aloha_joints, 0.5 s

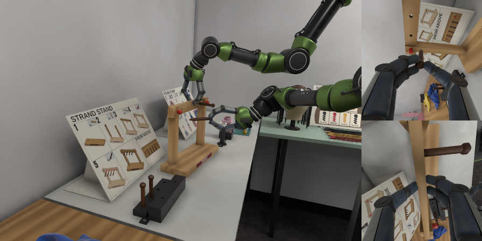R joints -21 22 82 -20 -69 -148, 632 -47 268, 0 0 -100, -99 17 0, 10, tips 0 -14 144, 12 13 146, -12 13 146. L joints -44 -9 89 -44 -61 75, 513 62 221, 96 26 -9, -8 -3 -100, 7, tips 0 12 145, 12 -13 146, -12 -12 146. Torso joints 820. Base. Camera 328 928 442, 33 -91 -25, -94 -35 3
[-0.771, -0.155, 1.557, -0.765, -1.071, 1.313, 0.05, 0.000, 0.012, 0.145, 0.012, -0.013, 0.146, -0.012, -0.012, 0.146, -0.366, 0.380, 1.432, -0.354, -1.210, -2.584, 0.08, 0.000, -0.014, 0.144, 0.012, 0.013, 0.146, -0.012, 0.013, 0.146, 0.820, 0.000, 0.000, 0.000]

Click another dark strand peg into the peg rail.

[-0.869, -0.151, 1.520, -1.009, -1.054, 0.903, 0.00, 0.000, -0.002, 0.139, 0.012, -0.001, 0.141, -0.012, 0.000, 0.142, -0.366, 0.380, 1.429, -0.355, -1.206, -2.582, 0.00, 0.000, 0.008, 0.134, 0.012, -0.004, 0.138, -0.012, -0.008, 0.136, 0.820, 0.000, 0.000, 0.000]
